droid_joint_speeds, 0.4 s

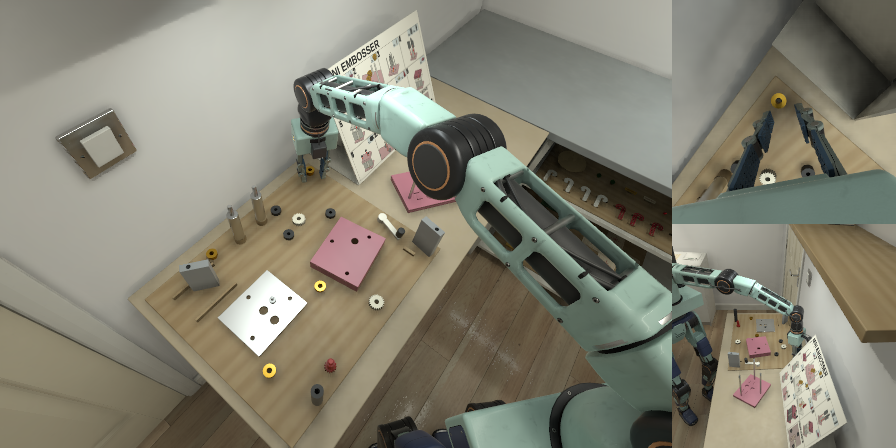R joints -20 81 6 33 -10 59 19, 712 262 38, 14 1 -99, 10 -99 0, 40. Torso joints 431. Base. Camera 84 346 743, 54 -14 -83, -18 -98 4

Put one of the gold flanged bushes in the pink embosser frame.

[0.00, -0.09, 0.00, 0.07, 0.00, 0.03, 0.00, 0.71, 0.000, 0.000, 0.000, 0.000]
